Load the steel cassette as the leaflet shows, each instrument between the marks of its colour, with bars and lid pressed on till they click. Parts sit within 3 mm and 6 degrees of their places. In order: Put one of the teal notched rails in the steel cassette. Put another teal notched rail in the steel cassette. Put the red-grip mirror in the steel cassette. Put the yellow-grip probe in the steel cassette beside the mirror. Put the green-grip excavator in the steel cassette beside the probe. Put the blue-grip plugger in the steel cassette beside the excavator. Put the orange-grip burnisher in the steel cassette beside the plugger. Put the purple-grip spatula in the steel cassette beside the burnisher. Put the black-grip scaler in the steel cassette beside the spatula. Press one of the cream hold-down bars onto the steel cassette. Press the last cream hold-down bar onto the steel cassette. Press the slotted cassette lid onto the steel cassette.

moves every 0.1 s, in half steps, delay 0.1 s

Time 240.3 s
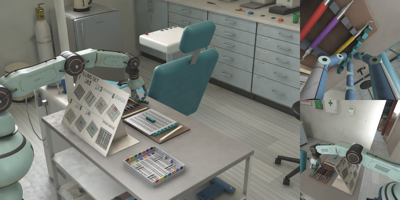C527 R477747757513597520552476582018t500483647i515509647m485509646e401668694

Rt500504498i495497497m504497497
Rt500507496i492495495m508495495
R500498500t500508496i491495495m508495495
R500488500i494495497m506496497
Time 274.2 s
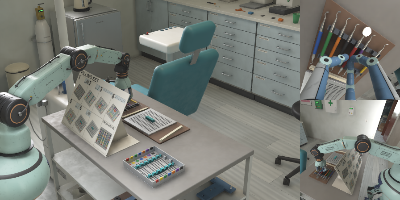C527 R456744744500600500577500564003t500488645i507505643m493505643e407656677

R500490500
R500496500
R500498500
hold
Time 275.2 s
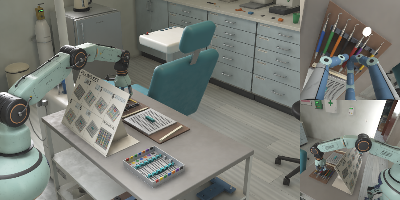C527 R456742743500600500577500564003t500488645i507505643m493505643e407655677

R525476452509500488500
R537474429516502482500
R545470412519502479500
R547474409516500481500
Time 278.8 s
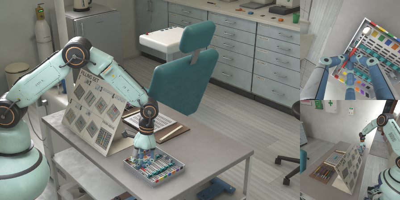C527 R483743590485598488577520561003t500488645i507505643m493505643e428624605

R500502500
hold
hold
hold
R502510501501500503500
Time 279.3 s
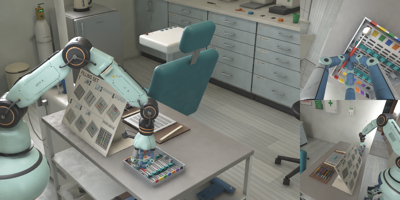C527 R483744590485598488577520561003t500488645i507505643m493505643e428625605

R504518501
R504520501
R502516501
R500510500
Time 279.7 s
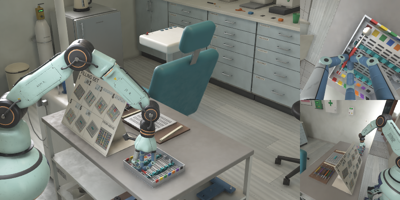C527 R483747590483598488576520561003t500488645i507505643m493505643e430627605

R500506500
R500504500
Ri496496498m504496498
R498502499
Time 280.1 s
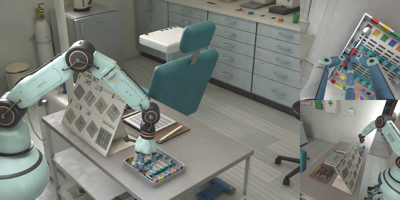C527 R483748590484598488576520561003t500488645i507505643m493505643e431628605

hold
Rt500502500i500498500m500498500
hold
R500502500t500502499
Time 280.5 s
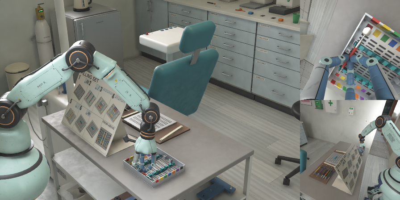C527 R483748590484598488576520561003t500489645i507506644m493505644e431628605

Ri499498499m501498499
hold
Rt500503499i498497499
hold
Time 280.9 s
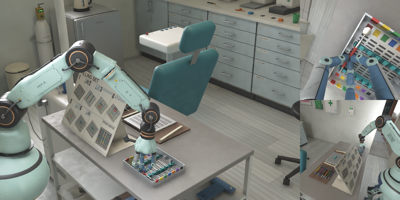C527 R483748590484598488576520561003t500488645i507506644m493506644e431628605

hold
Ri499498499
Rt500501500i501499500m499499500
Rt500497501i505501502m495501502
Rt500495501i507502502m493502502
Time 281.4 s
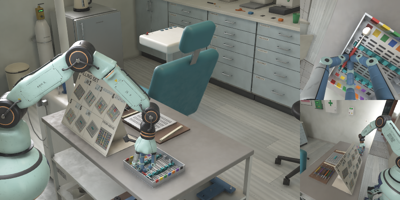C527 R483748590484598488576520561004t500488645i507506644m493506644e431628605

Ri507502502m493502502
Rt500495502i506502502m495502502
Rt500494502i502501501m498501501
R498496499
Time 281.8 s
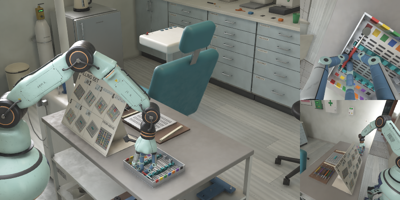C527 R483748590484598488576520561015t500487645i514508647m485508647e431628605

R499494497t500493503m501500500
hold
Rt500494503
Rt500493503
R496500499
hold
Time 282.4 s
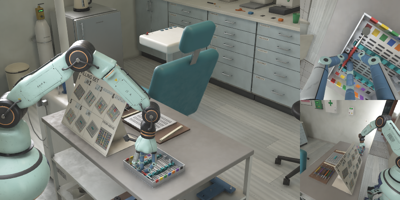C527 R484748590484598488576520561016t500485646i515508647m486508647e430628605

R496496499
R498484499t500492503
R505472510501500496500
R520464538504500489500t500494502
R533464564507498483500t500501499
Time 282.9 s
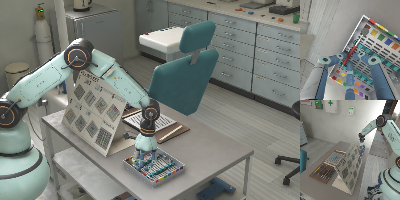C527 R484744591485598488577519561019t500479649i514508647m486508647e429626605

R542468579509498478500t500505498
R547472587511500477500t500505498
R547474589511500477500
R545476587510500476500
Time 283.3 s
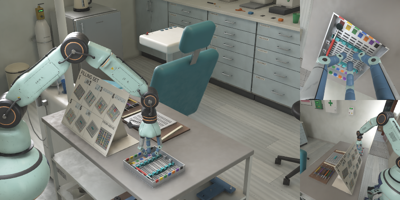C527 R493737608500600494578504563018t500482647i514508647m486508647e425621611

R545476589510498476500
R539478591511498477500
R532480594511500478500
R524482598512500481500
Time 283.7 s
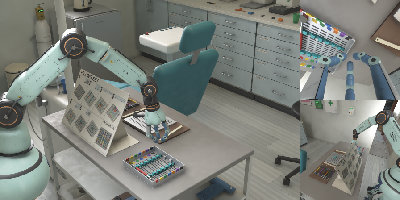C527 R503732628517599502576486563017t500483647i514508647m486508647e422619618

R517486599511498483500
R508490600510498487500
R498494603509498488500
R488498601509498493500
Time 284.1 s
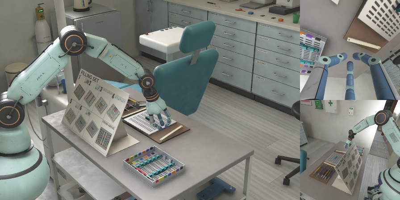C527 R507729650529595509573472562017t500483647i514508647m486508647e420619627

R478500599509500495500
R472502599507500498500
R465506594506498500500
R461508594507498503500
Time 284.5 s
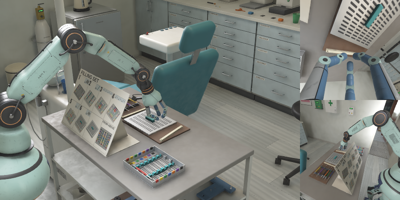C527 R502728672533593514572466560017t500483647i514508647m486508647e417620635

R461508594507498503500
R460508596507498503500
R461508594506498502500
R459508593506498502500
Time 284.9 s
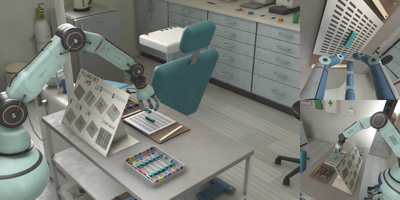C527 R494730693531593519572464559017t500483647i514508647m486508647e414622644

R461508594505498504500
R461510592505498504500
R461508592505498504500
R461508594502498505500
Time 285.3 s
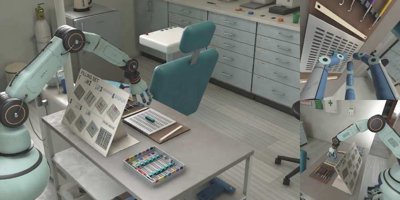C527 R485732714528593523572464559017t500483647i514508647m486508647e411627653

R463508595500500506500
R464510596495500507500
R466510598493500508500
R467512595490500509500
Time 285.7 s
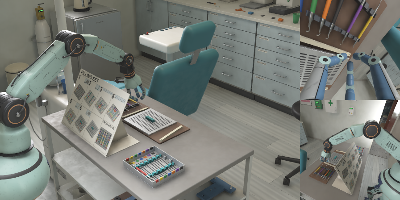C527 R476734735524595522573468560017t500483647i514508647m486508647e409636665

R473518580490500509500
R482522557493500508500
R490522531
R496520511
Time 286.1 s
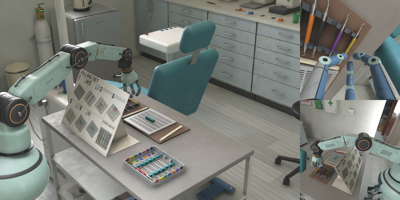C527 R470738752517598514575478562017t500483647i514508647m486508647e408656676

R499514504
R501508503
hold
R500502500
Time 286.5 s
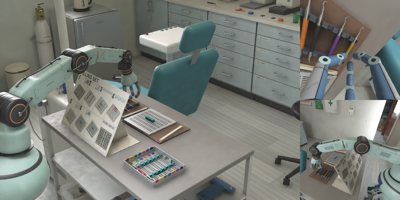C527 R469741754517598514575478562017t500483647i514508647m486508647e408660677

R500502500
R500502500
hold
hold
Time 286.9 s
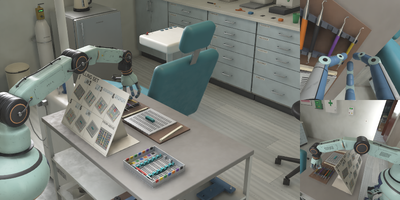C527 R469741754517598514575478562017t500483647i514508647m486508647e408660677

R500512500
R498522499500498500500
R498524499
R500520500
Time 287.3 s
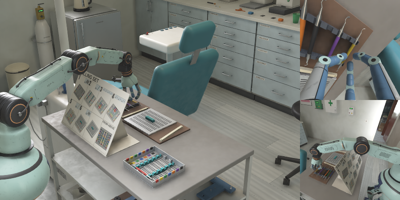C527 R469744754517598514575478562017t500483647i514508647m486508647e408661678

R500514500
R500508500498500499500
hold
R500502500
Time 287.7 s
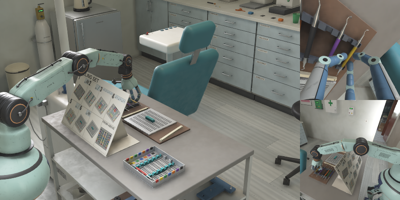C527 R469747754517598514575478563017t500483647i514508647m486508647e408663678

R500502500
Rt500505500i495497500m504497500
Rt500503499i495497498m504497498
Rt500504500i496498500m503498500
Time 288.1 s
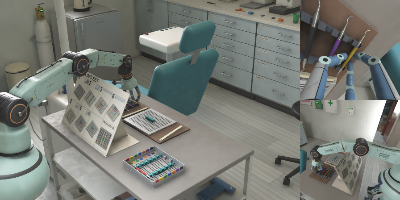C527 R469747754517598514575478563015t500484647i514508647m487508647e408663678

Rt500503498i497498498m503498498
Rt500507496i494495496m506496496
Rt500509495i491493494m509494494
Ri492494495m508494495
